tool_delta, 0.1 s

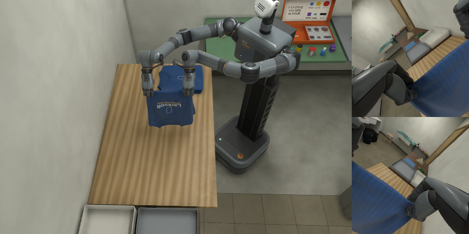R -208 1331 1122, -1 100 -2, -3 -2 -100, 4, tips 16 31 124, 24 51 125, 6 51 125, -13 49 122. L 1 1334 1119, 0 100 -1, 4 1 100, 5, tips 17 -29 124, 24 -51 125, 6 -51 125, -13 -49 122. Base. Camera 1758, -4 81 58, 100 5 0

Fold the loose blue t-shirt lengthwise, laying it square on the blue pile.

R490508508501501500496t504532487i498480491m500490495r500499500 L509491506499499500495t504469488i499520490m500508495r500501499 B502500497
